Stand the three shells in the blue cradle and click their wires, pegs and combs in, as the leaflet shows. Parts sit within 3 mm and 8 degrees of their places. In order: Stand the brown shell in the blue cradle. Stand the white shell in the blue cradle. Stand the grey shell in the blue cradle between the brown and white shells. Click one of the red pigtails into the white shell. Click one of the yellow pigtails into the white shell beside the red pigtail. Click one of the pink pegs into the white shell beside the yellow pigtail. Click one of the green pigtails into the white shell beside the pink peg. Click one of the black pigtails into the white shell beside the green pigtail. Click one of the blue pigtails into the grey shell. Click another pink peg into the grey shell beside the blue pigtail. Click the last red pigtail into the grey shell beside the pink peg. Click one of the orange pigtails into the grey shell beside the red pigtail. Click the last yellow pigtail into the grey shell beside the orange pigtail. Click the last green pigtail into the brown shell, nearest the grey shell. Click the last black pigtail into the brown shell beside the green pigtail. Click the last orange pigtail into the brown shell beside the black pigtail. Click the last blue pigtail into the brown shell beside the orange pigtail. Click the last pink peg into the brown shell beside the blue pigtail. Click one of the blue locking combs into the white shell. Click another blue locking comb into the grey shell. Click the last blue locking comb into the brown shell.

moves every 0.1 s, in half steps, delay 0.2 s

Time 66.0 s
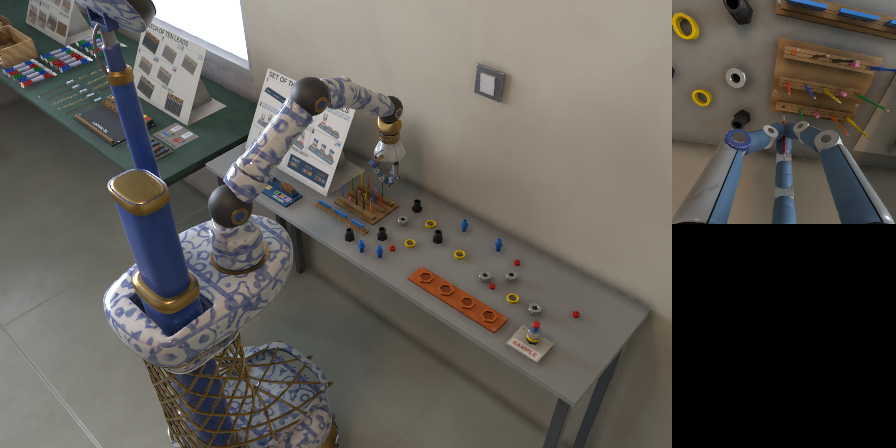C541 R526795649501600500457500591000t500493646i506503646m493504646e472695599

R410476534498492501500
R399492540500492500500
R395498540500492500500
R395498540498492501500
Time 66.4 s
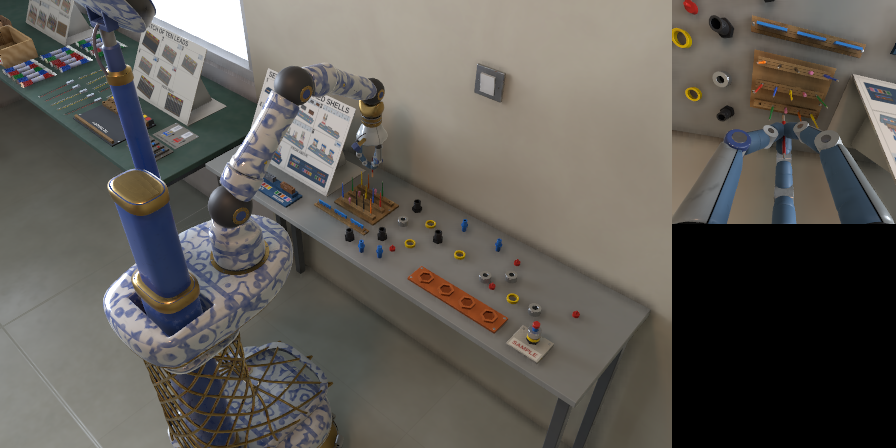C541 R509788655500600500453500588000t500493646i506503646m493504646e463688599

R396500539500490503500
R398500538501490502500
R396498539500492500500
R398500541498492501500
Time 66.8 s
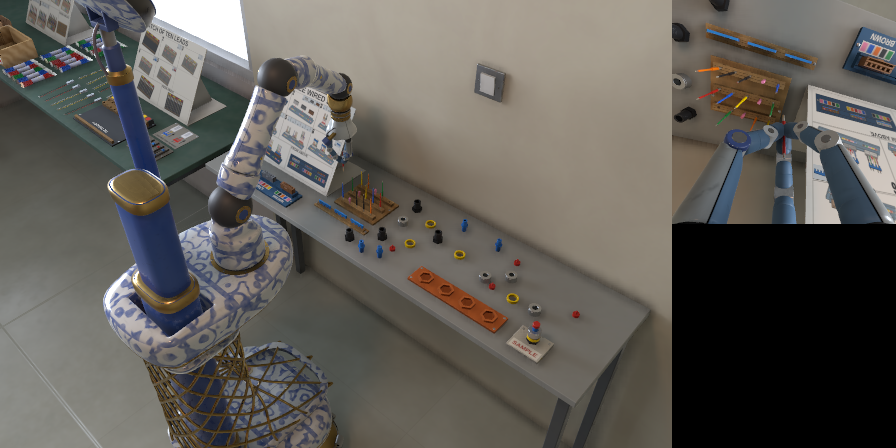C541 R486788664500600500447500585000t500493646i506503646m493504646e453684602

R400500544500492503500
R401500546501492502500i490495494m511493493
R399500550500492500500
R402500553500492500500
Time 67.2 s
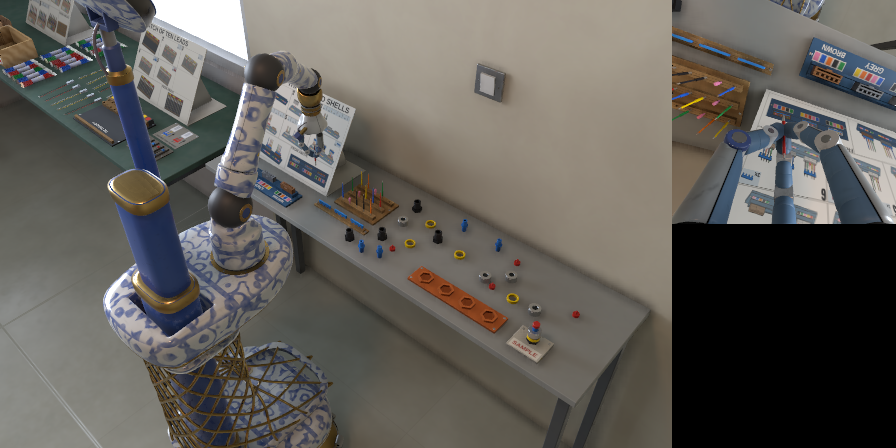C541 R464788673500600500442500582000t500493646i506503646m493504646e446683606

R405500553501490502500
R405498553501490502500
R404498556501492502500e460520540
R405500558500492500500e460526543
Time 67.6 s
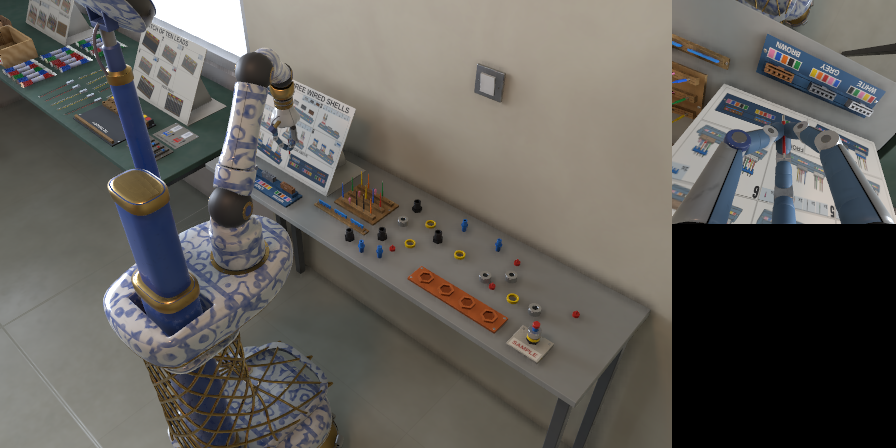C541 R443787685500600499437500578000t500493646i506503646m493503646e439686613

R405500558500490500500
R407500556503492500500
R407504556503492500500
R418520548501492502500
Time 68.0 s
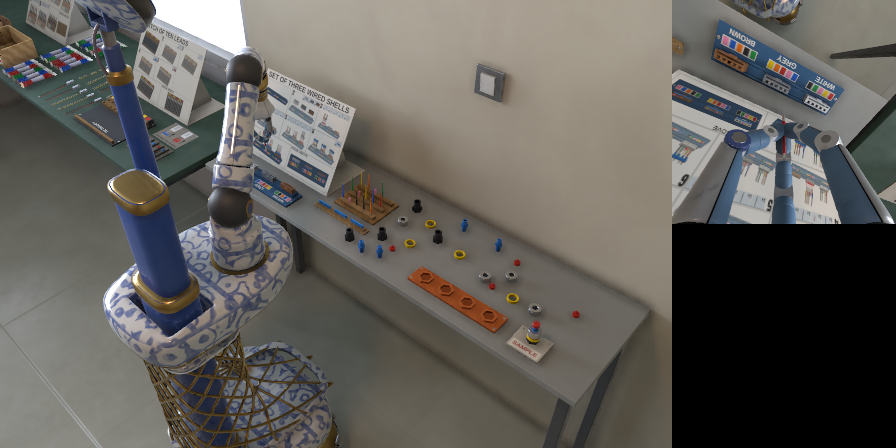C541 R422787697500600499432501573000t500493646i506503646m493503646e430693623

R438538538501494502500
R466554521
R489560506
R500550500
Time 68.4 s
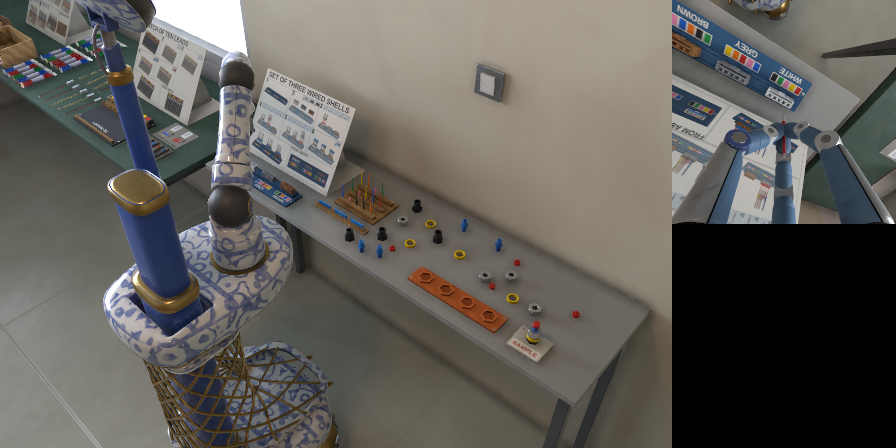C541 R408795705500600499429501570000t500493646i506503646m493503646e424702632

R502536499
R502518499
R502506499t500507496i491494494m512494492
hold
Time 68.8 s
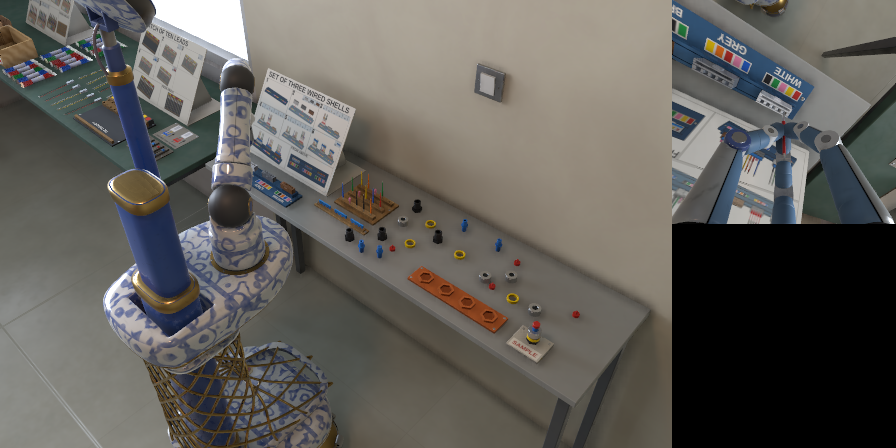C541 R408803705500600500429500570000t500493646i506503646m493503646e424705634

hold
hold
R497504500502500499500
R496508498
